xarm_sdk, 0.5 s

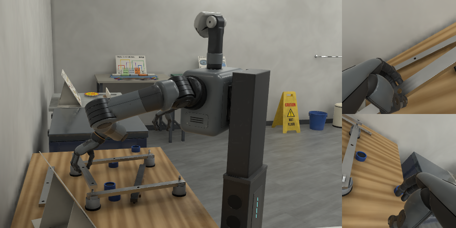R 499 -333 166, 0 0 -100, 95 30 0, 44, tips 17 17 123, 26 77 124, 6 77 124, -15 77 121. L 541 242 106, 6 -6 -100, -59 -81 2, 24, tips 17 -28 123, 26 -69 124, 6 -70 124, -15 -69 121. Base. Camera -602 1421 712, 50 -84 -22, -86 -52 3
right.set_servo_cartesian([498.6, -332.5, 165.9, 179.9, 0.1, 107.5])
right.set_gripper_position(388)
right.move_thumb(16.9, 16.7, 122.9)
right.move_index(26.3, 77.2, 124.4)
right.move_middle(5.6, 76.7, 124.3)
right.move_ring(-15.3, 77.1, 120.8)
left.set_servo_cartesian([541.3, 242.5, 105.8, 179.1, -4.9, -35.9])
left.set_gripper_position(215)
left.move_thumb(16.9, -28.4, 122.6)
left.move_index(25.5, -68.9, 124.1)
left.move_middle(5.6, -69.6, 123.8)
left.move_ring(-14.6, -69.3, 121.3)
base.move(0.0, 0.0, 0.0)

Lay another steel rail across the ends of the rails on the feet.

right.set_servo_cartesian([498.4, -332.6, 165.9, 179.9, 0.1, 107.5])
right.set_gripper_position(384)
right.move_thumb(17.3, 16.4, 122.9)
right.move_index(26.2, 77.4, 124.4)
right.move_ring(-15.7, 77.2, 120.8)
left.set_servo_cartesian([540.5, 242.4, 93.9, 179.1, -5.1, -35.9])
left.set_gripper_position(84)
left.move_thumb(20.0, -55.2, 112.8)
left.move_index(24.6, -51.7, 118.8)
left.move_middle(5.6, -63.5, 121.5)
left.move_ring(-14.2, -64.2, 119.6)
